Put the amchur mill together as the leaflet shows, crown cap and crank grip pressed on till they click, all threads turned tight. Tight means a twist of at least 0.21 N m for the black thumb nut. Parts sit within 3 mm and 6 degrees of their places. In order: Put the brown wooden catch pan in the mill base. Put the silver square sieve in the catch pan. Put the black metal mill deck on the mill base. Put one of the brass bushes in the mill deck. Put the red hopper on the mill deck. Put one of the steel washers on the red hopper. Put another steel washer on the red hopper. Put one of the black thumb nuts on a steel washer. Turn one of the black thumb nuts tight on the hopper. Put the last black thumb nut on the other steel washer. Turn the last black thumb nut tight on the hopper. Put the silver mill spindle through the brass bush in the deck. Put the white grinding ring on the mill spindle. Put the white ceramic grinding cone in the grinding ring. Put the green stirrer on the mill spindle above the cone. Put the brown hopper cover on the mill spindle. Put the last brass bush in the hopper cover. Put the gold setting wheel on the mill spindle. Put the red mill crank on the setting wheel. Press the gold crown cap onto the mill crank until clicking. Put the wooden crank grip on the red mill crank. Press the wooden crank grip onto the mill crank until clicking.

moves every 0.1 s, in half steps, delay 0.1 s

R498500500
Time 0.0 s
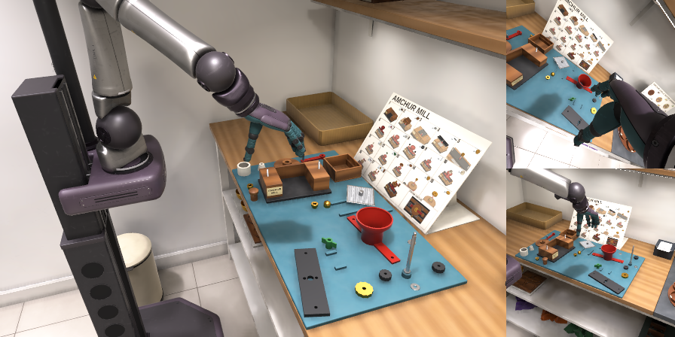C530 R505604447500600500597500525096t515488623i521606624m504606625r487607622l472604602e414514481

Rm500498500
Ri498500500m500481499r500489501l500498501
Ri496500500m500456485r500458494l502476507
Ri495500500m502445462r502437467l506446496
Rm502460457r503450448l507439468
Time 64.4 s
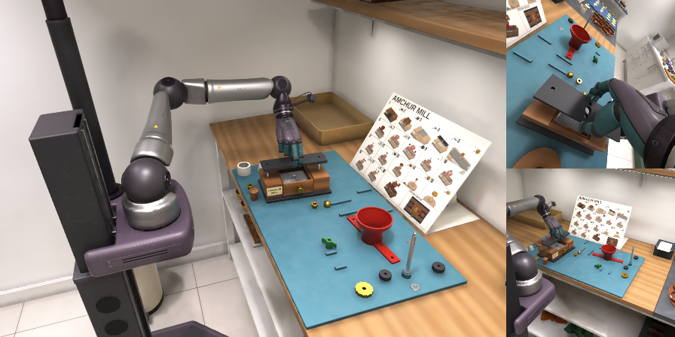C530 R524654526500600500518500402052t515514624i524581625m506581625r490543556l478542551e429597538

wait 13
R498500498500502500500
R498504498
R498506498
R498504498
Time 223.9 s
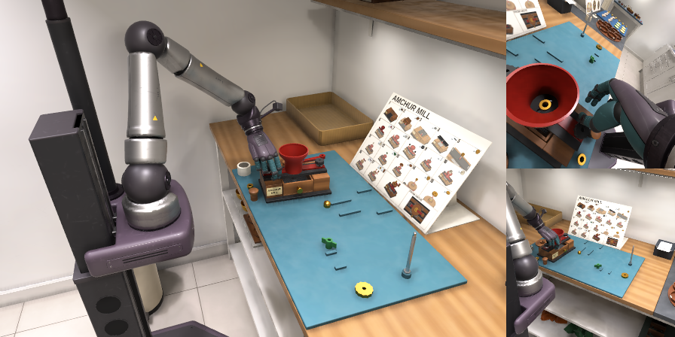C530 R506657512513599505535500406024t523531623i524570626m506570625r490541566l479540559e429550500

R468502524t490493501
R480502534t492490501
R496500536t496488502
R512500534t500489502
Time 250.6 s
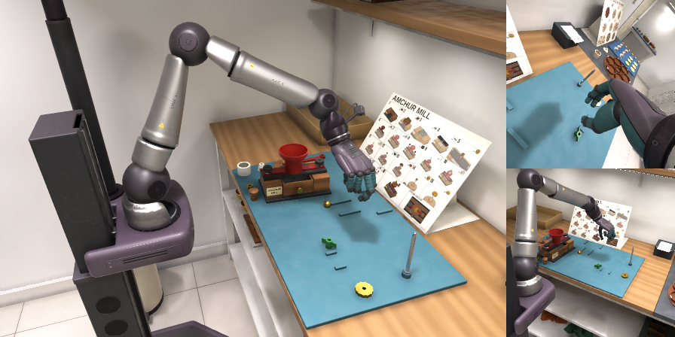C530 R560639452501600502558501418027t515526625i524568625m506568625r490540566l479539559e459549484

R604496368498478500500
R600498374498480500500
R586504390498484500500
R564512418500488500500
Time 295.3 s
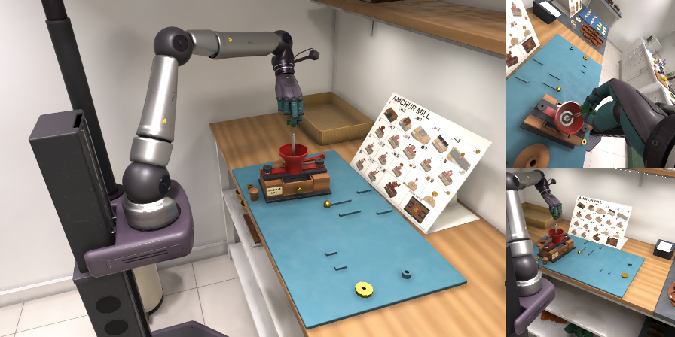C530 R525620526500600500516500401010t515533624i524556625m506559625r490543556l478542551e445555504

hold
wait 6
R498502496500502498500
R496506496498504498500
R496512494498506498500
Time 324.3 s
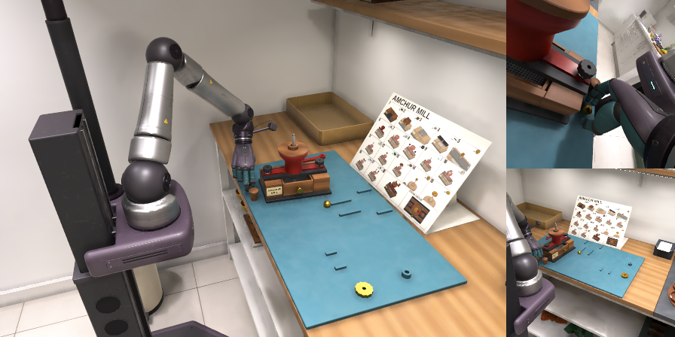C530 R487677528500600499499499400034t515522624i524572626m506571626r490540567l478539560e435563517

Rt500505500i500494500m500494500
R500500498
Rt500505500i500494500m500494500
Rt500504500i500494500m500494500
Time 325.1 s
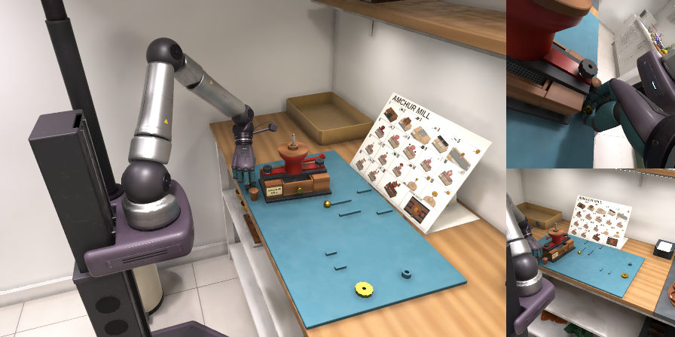C530 R488678527500600500499500400016t515530625i524560626m506560626r490540567l478539560e436564517

Rt501511497i499495498m500495497r500500498l501500498
Rt502518494i498493497m500493496r500500497
Rt502519494i498492497m500492496r500500497l501500497
Rt501519494i498491497m500491496r500500497
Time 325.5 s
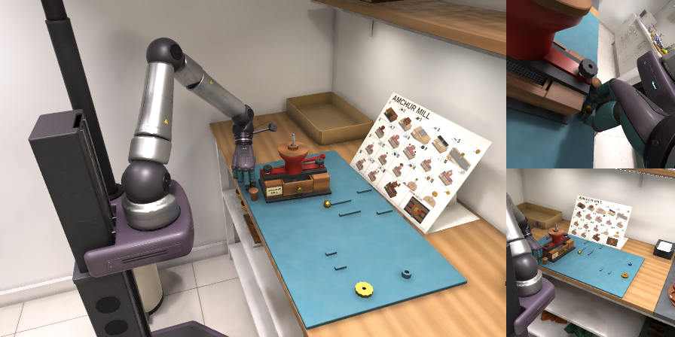C530 R488678527500600500499500400013t516531624i524559625m506559625r491540564l479539558e435564517

Ri498490497r500500497l500500497
Rm499491496r500500497
Rr500500497l500500498
Rr499500497l500501498
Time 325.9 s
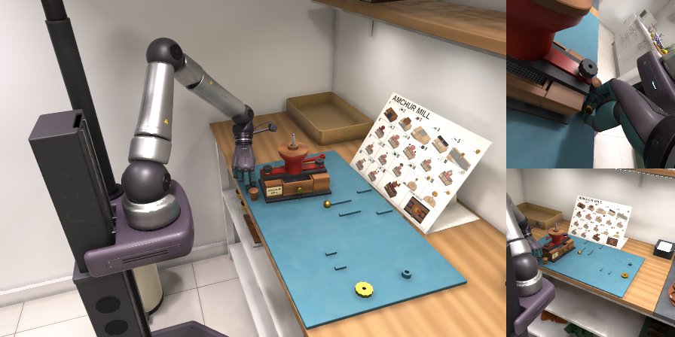C530 R488678527500600500499500400013t515531624i524559626m506559625r491540560l479539555e435564517

hold
R498496498t502518494r500501498l500501498
R498480498
R498456498
R498422498r499501499l500501499
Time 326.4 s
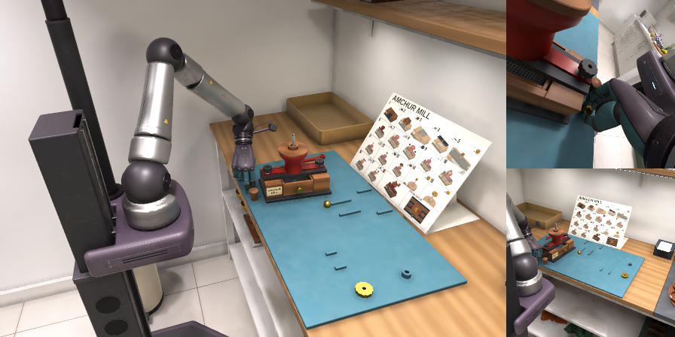C530 R488677527500600500499500400012t515532624i524559626m506559625r490541558l478541552e435564517

R498392498
R502366498502496500500
R510352496500488500500r500502499
R528348496500472500500
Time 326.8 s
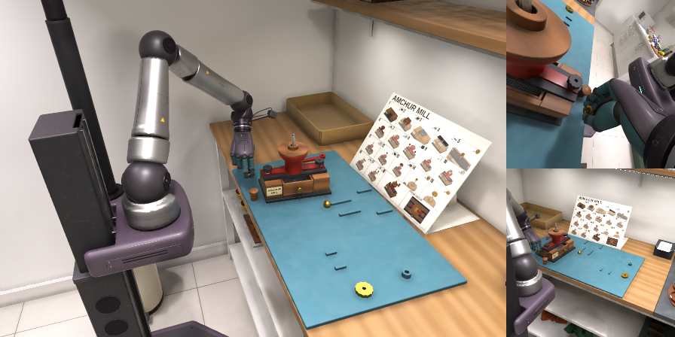C530 R488663528500600500500500400012t515532624i524559626m506559625r490541557l478542552e433557509

R550352494498456500500
R578364494498440500500
R602378492496430500500
R618388492496424498500
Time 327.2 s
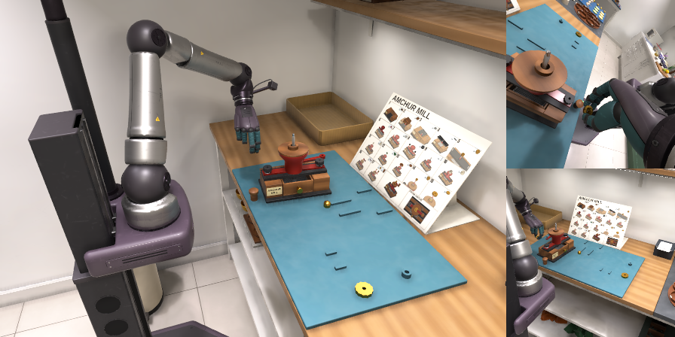C530 R494640527500600500519500402012t515532624i524559626m506559625r490543556l478542551e431548497

R624398492496424498500
R624408492498432496500
R614424492498442496500
R586462492498460496500
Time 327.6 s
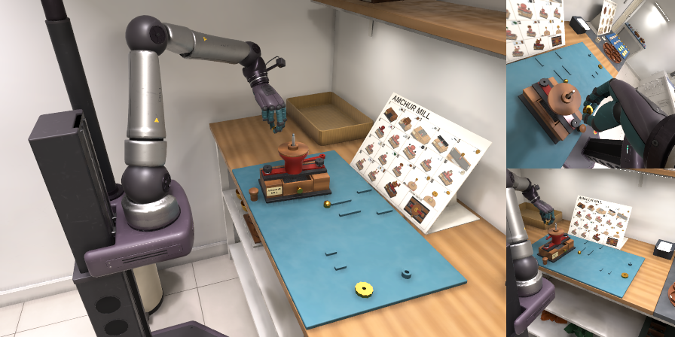C530 R513623527500600499556499417012t515532624i524559626m506559625r490543556l478542551e433545491

R554498494500476498500
R526516496
hold
R502506498
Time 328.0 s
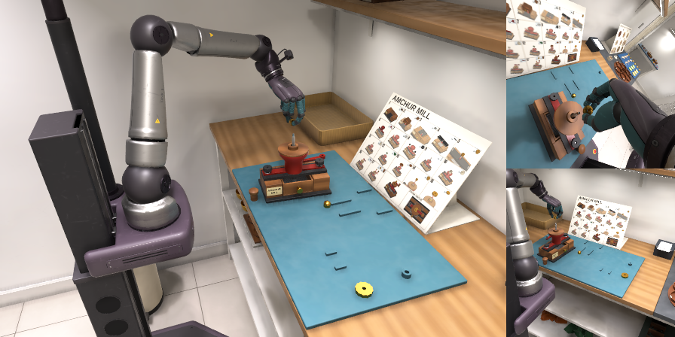C530 R524620526501600498570498428012t515532624i524559626m506559625r490543556l478542551e436545490

hold
hold
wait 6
R498502498
R498506498
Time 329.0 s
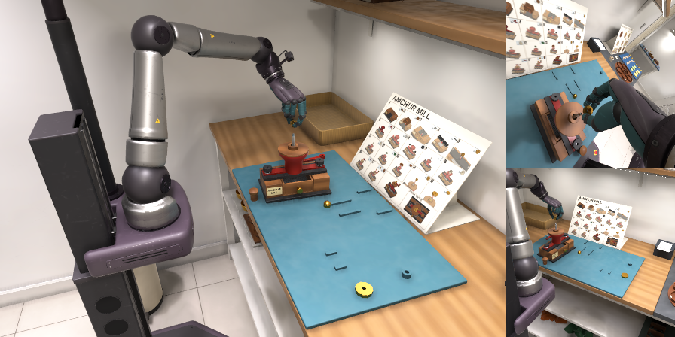C530 R525621526502600498570498429012t515532624i524559626m506559625r490543556l478542551e436545490

R496510498
R496512496498500500500i498490496m500492497
R496512496
R498514496
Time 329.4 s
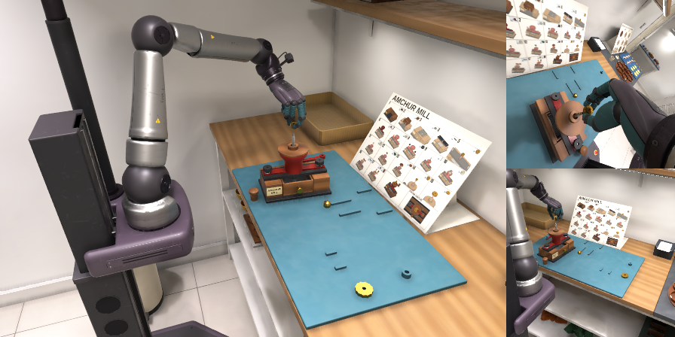C530 R524622526502600498570498429012t515532624i524559626m506559625r490543556l478542551e436546491

R498514498
R498514498
R498512498
R498510498
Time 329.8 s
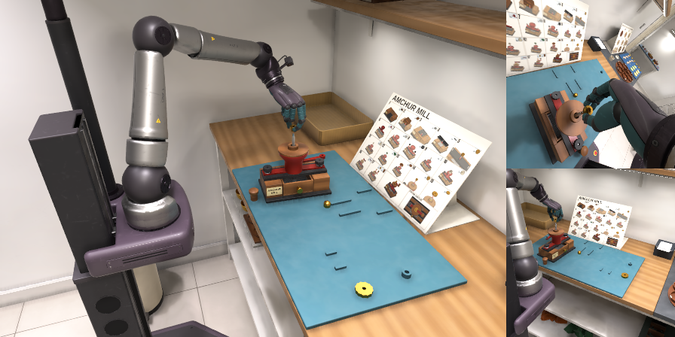C530 R524625526502600497570497429012t515532624i524558625m506559626r490543556l478542551e437546491

R498508498
R498506496
R498504496
R498504496
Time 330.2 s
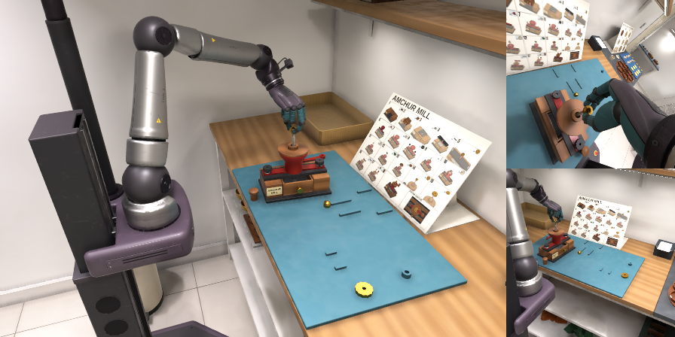C530 R524626526502600497570497429012t515532624i524558625m506559626r490543556l478542551e437546492

R498506498
R498508498
R498510498
R498512498
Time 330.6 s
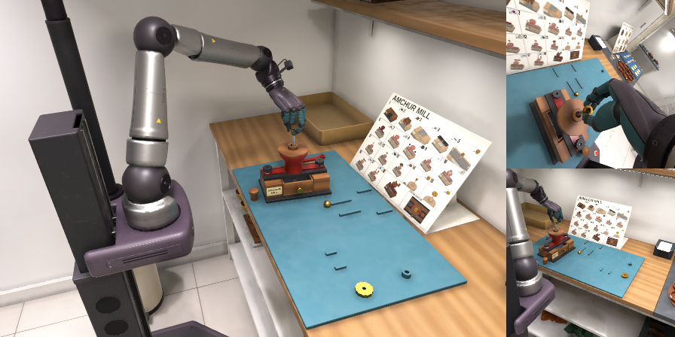C530 R524627526502600497570497429012t515532624i524558625m506559626r490543556l478542551e437546492

R498512496
R498512496
R498512496
R498512496
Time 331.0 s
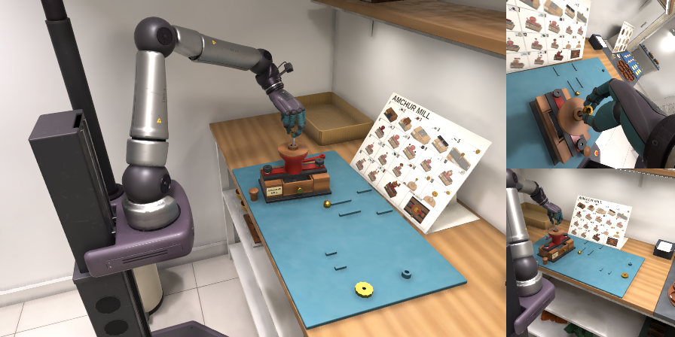C530 R524629526502600497570497429012t515532624i524558625m506559626r490543556l478542551e437547493

R498514498
R498514498
R498514498
R498512496
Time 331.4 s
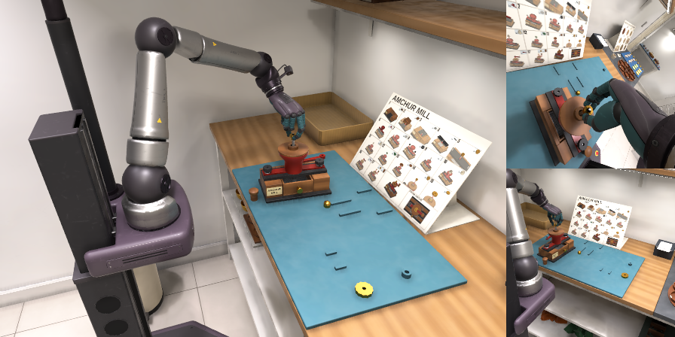C530 R524632526502600497570497429012t515532624i524558625m506559626r490543556l478542551e437547494

R498512496
R498512496
R498512496
R498514496
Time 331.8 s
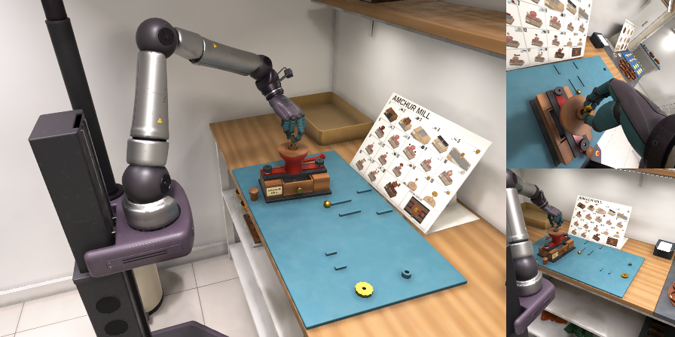C530 R524634526502600498570497429012t515532624i524558625m506559626r490543556l478542551e438548495

R498512496
hold
R498504498
R498502498
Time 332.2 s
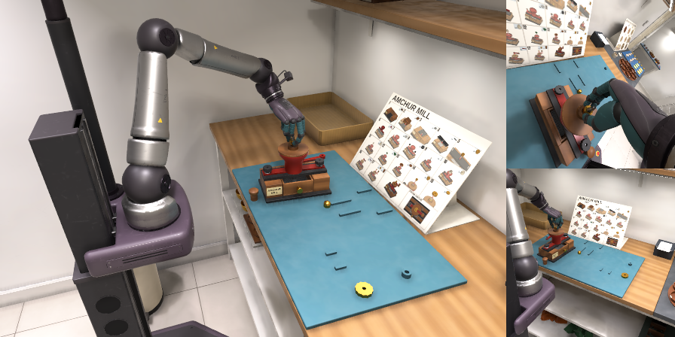C530 R524636526502600497570497429012t515532624i524558625m506559626r490543556l478542551e438548495

R498504498
hold
R500504498
R500506498
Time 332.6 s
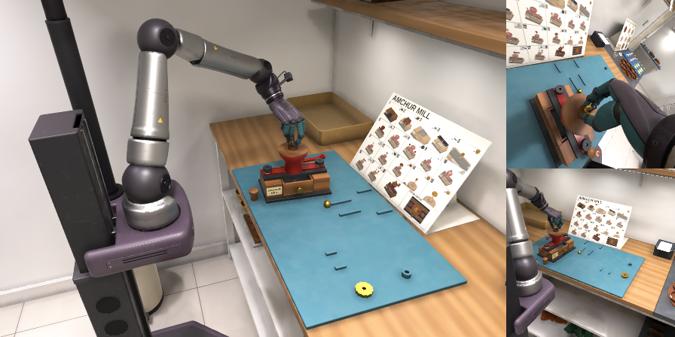C530 R524637526502600497570497429012t515532624i524559625m506559626r490543556l478542551e438548496

R498498498
hold
hold
hold
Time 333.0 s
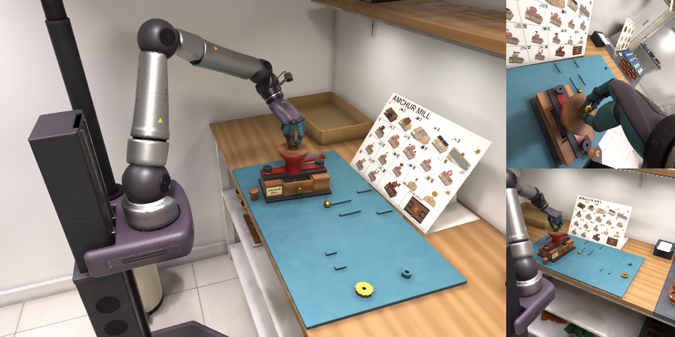C530 R524637526502600498570497429012t515532624i524559625m506559626r490543556l478542551e438548496

hold
hold
hold
R500500496
hold
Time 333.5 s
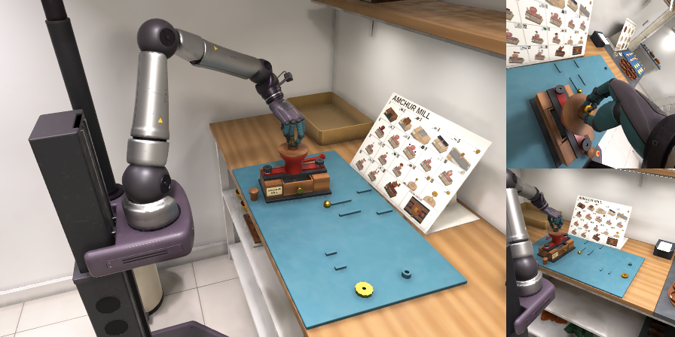C530 R524637526502600497570497429012t515532624i524559625m506559626r490543556l478542551e438548495

hold
R500502496
R502502496
R502500498
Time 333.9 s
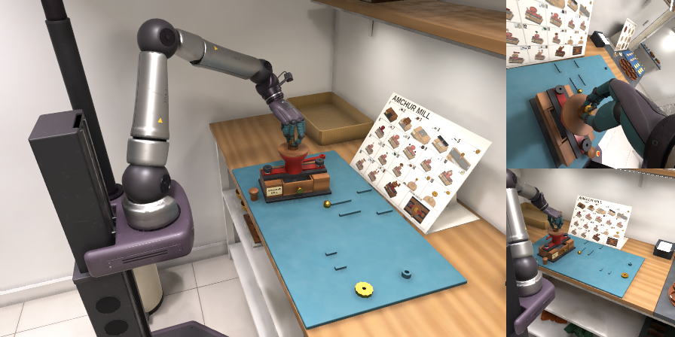C530 R524637526502600498570497429012t515532624i524558625m506559626r490543556l478542551e438548496

R500500500
R498498502
R494500500
hold
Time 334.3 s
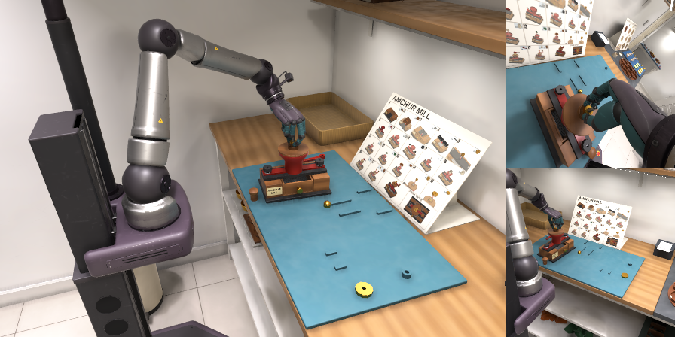C530 R524637526502600497570497429012t515532624i524558625m506559626r490543556l478542551e438548496

R494502496
R496502494
hold
R498502494
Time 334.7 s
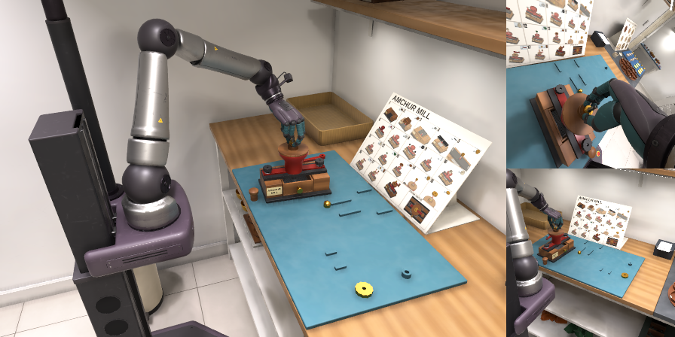C530 R524637526502600497570497429012t515532624i524559625m506559626r490543556l478542551e438548496

R500502494
R502502494
R502502496
R500500498
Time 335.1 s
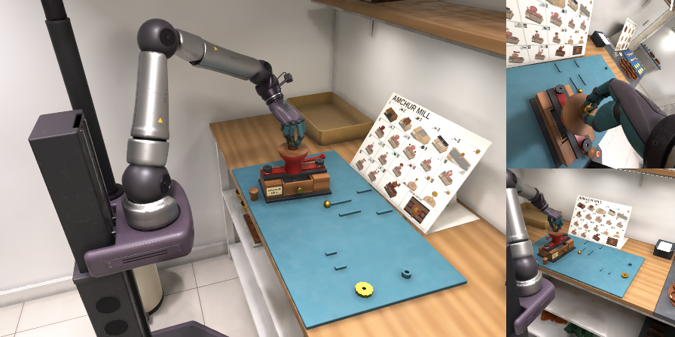C530 R524638526502600497570497429012t515532624i524558625m506559625r490543556l478542551e438548496

hold
R498502498
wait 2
Rt501511497i499494498m500495498
Rt500502500i500499500m500499500
Rt500498500i500502500m500502500
Rt500497500i500504500m500504500
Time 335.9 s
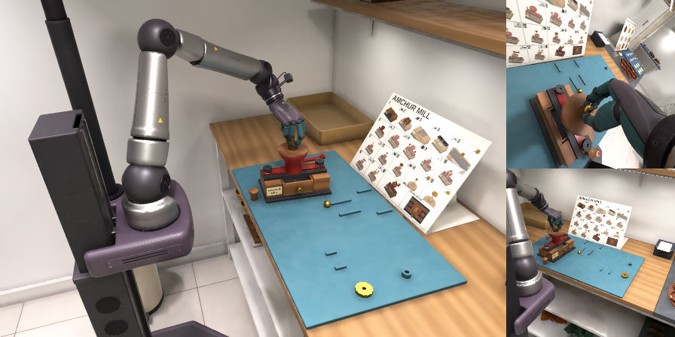C530 R524638526502600497570497429013t515530624i524558625m506559625r490543556l478542551e438548496

Rt500494499i500510500m500510500r500499501l500499501
Rt500493499i500512500m500511500r500500503l500498504
Rt500497500i500511500m500510500r500499504l500499503
Ri500503500r500497504l501498503
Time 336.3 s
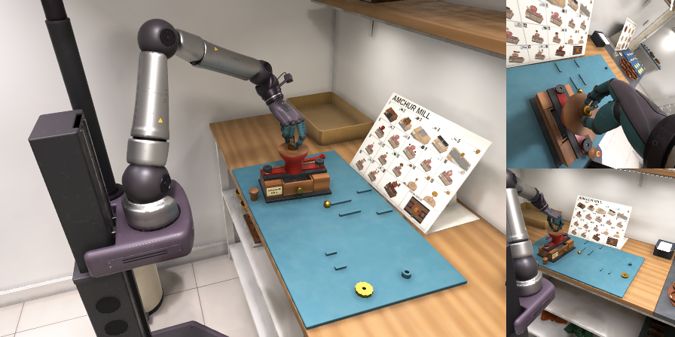C530 R524638526502600497570497429028t515524624i524567625m506567625r490542557l478541553e438548496

R498488498i500499500m500499500r500498505l501499504
R498464498t500501500r500500504l501499504
R502438488t500489500i500510500m500509500r500501503l500501503
R508418464500498500500t500488500i500512500r500500502l500500502
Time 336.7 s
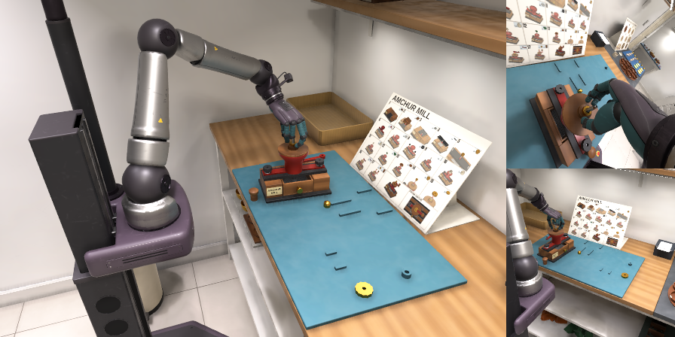C530 R524637526502600497570497429031t515524624i524570625m506570625r490540563l479539558e438548495

R516426430500496500500
R526464394502494500500r500499501
R534508366502492500500r500500501
R538540354502492500500r500500501
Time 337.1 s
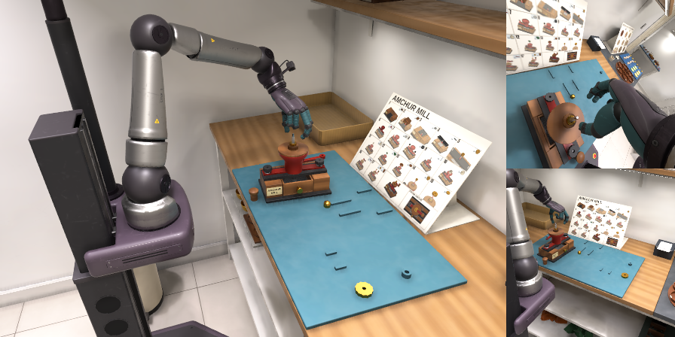C530 R526626518502600498571497430054t515513624i524581625m506581625r490540565l478539560e436544487

R538554348500490500500
R536560348500490500500
R536562348500490500500
R536562348502490500500
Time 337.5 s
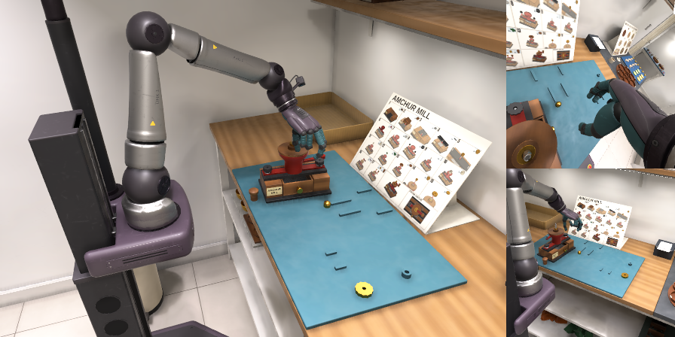C530 R533633495501600498575498434054t515512624i524581625m506581625r490540566l478539560e437542480

R538562348502488500500
R538562348500488500500
R538562348500488500500
R538562348500490500500
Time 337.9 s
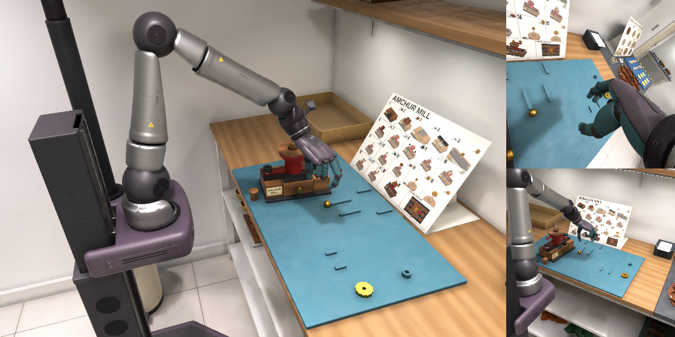C530 R539643472501600499579499438054t515512624i524582625m506581625r490540566l478539560e443542477

R538562346502490500500
R538562346502490500500
R538562346500490498500
R538562346500490498500
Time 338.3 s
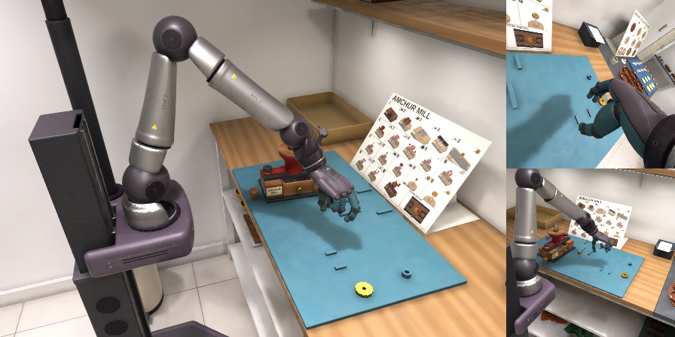C530 R546653449500600500582500443054t515512624i524582625m506581625r490540566l478539560e455544474

R536562350500490498500
R534562358502492500500
R530558376502494500500
R522552408
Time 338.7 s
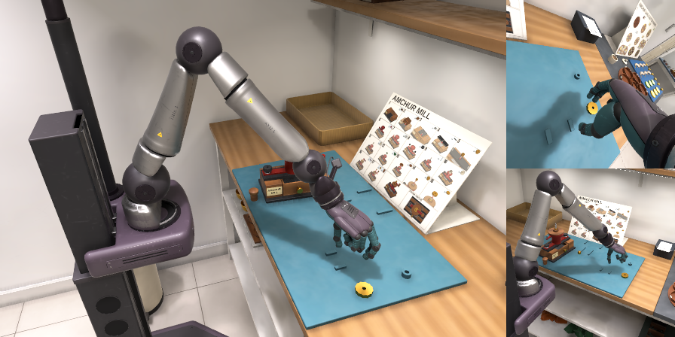C530 R551662428500600500585500447054t515512624i524582625m506581625r490540566l478539560e469549460

R514540440500496498500
R508526468
R502516484
hold
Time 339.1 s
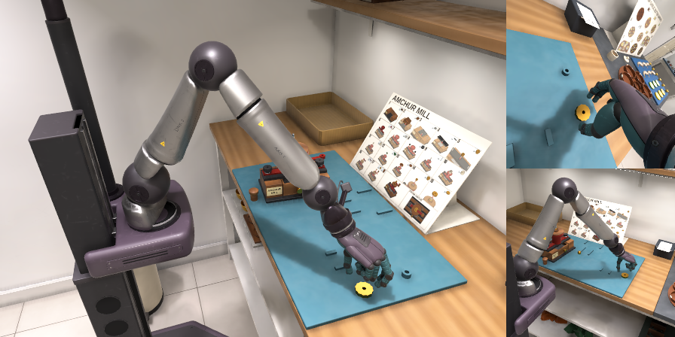C530 R555671413500600500586500450054t515512624i524582625m506581625r490540566l478539560e475553448

hold
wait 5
R498498502
hold
hold
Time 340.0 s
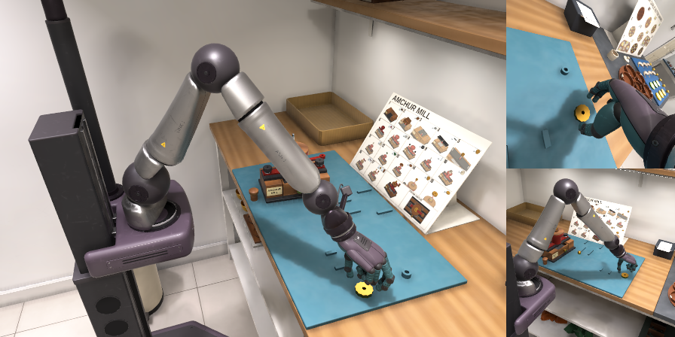C530 R555672412500600500586500450054t515512624i524582625m506581625r490540566l478539560e476554448

hold
R498516498
R498534496
R498546496
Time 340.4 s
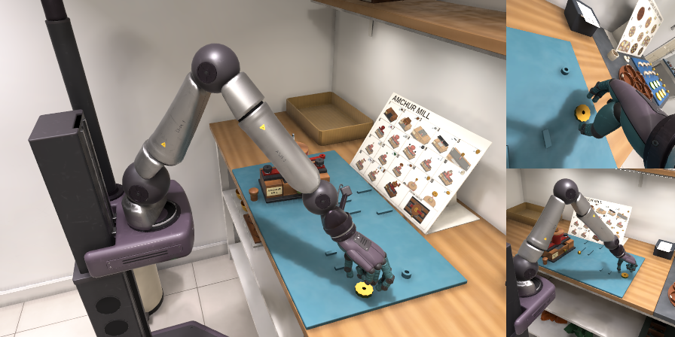C530 R555673412500600500586500450054t515512624i524582625m506581625r490540566l478539560e477554448

R498544498
R498528498
hold
hold
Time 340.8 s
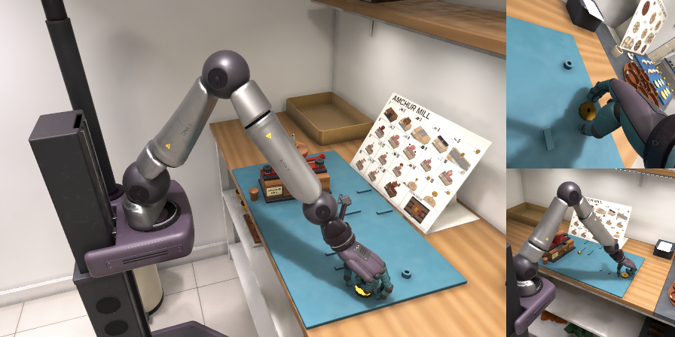C530 R555679412500600500587500450055t515512624i524582625m506581625r490540566l478539560e481558449

R496504500t500505500i500495500m500496500
hold
Ri500495500
Rt500505500i500495500m500496500
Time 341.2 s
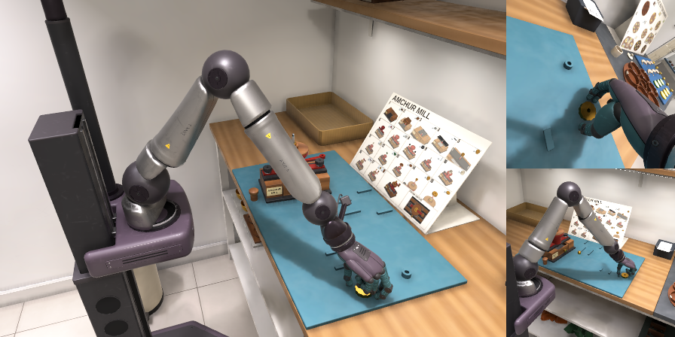C530 R555679412500600500587500450051t515512624i524577625m506579625r490540566l478539560e481558449

Rt500505500m500496500
Ri500496500m500496500
Rt500501500i500496500m500496500
Ri500496500m500496500
Ri500501500m500496500
Rm500496500
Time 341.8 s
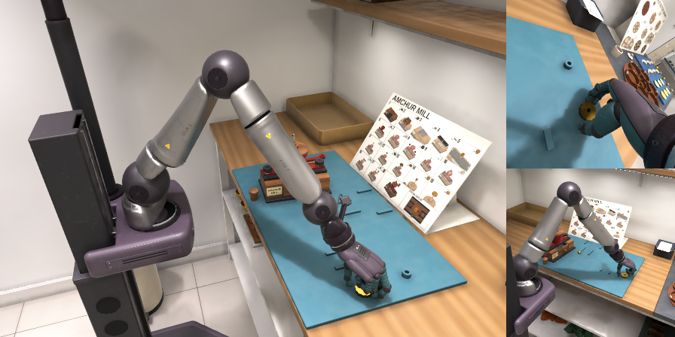C530 R555679412500600500586500450046t515512624i524572625m506573625r490540566l478539560e481558449

Rm500496500
Rt500503500i499499500m501500500
Rt501508500i499497500m500498500r500500499l501500499
Rt501513499i499495500m500496499r500500497l501500497
Rt501514498i500495499m500495498
Rt501514498i500494499m500494498r500500497l501500497
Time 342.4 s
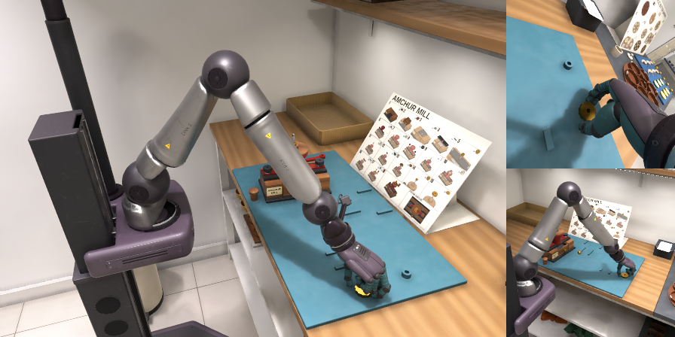C530 R555679412500600500586500450043t515514625i523572625m506572625r490540565l479539559e481558449

Rt500510499i500493499m500494499r500500497l501501497
hold
Rt500510499i499493499m500494499r500500497l500500498
Rt500511499m500493499l500500498
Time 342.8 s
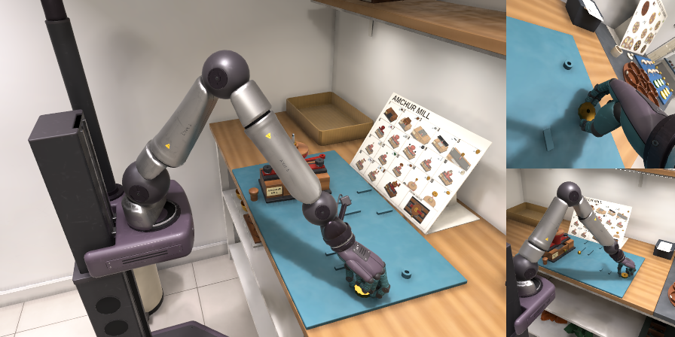C530 R555679412500600500586500450036t515519624i524570625m506570625r490540561l479540555e481558449

Rt500511498r500501497l500500498
R496502502
R494486506
R492466518500502500500m500494498r499501498l500501499
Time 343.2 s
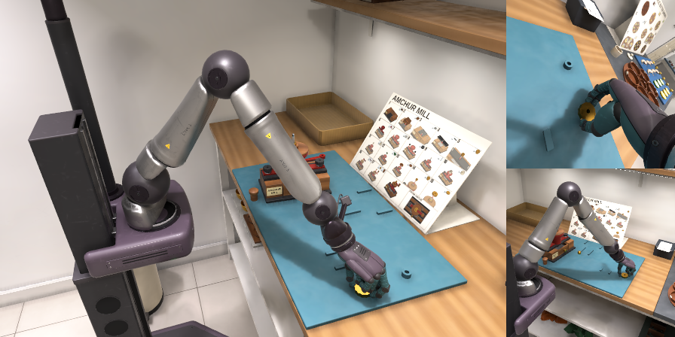C530 R555679412500600500586500450036t515519624i523569625m506569625r490541558l479540553e481558449

R484442548500504500500
R478424580t501508499i500496499m500496498r500501499
R468418612500506500500m500495498r500502499l500501499
R464416630500508500500t501510498i500495499
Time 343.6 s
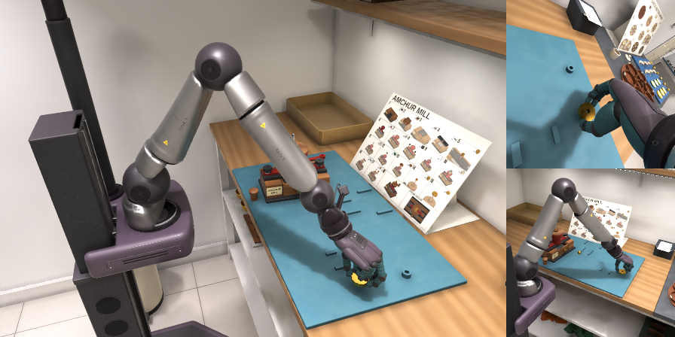C530 R554672418500600500586500449036t515518624i524569625m506569625r490542556l479541552e476554454

R462416640500510500500t500511498m500494498e406462608
R460418644500510500500t500512498e398466592
R460418646500512500500e396470572
R458418646500512502500i499494499
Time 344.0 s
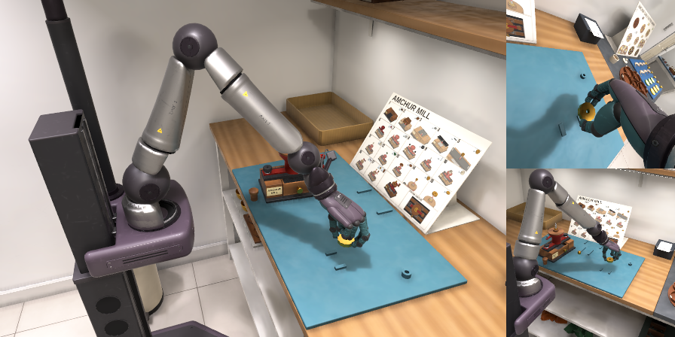C530 R548659439501600500583499445036t515518624i524569625m507569625r490543556l478541551e462547471

R460418646500512502500
R460418644500512502500
R460416644500512500500
R460416644500512500500
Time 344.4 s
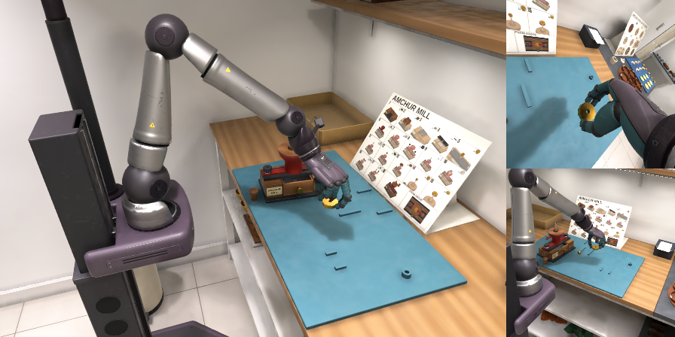C530 R542647462500600500580500440036t515518624i524569625m507569625r490543556l478541551e446543478

R460416646500512500500
R460418646500512502500
R460416646500512502500
R460416646500510500500
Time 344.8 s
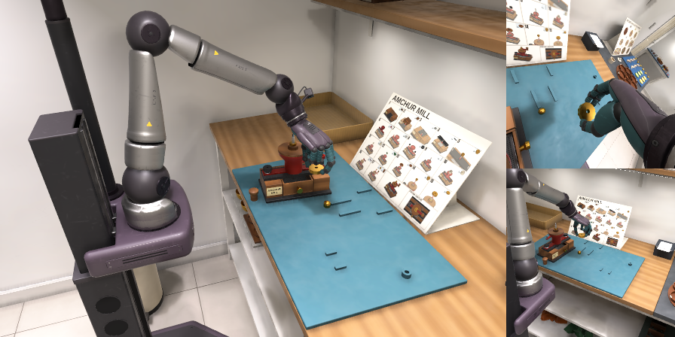C530 R536634484501600500575500434036t515518624i524569625m507569625r490543556l478541551e437541478

R460416646500510500500
R460418646500510500500
R462426640t502512499
R464440630500506502500
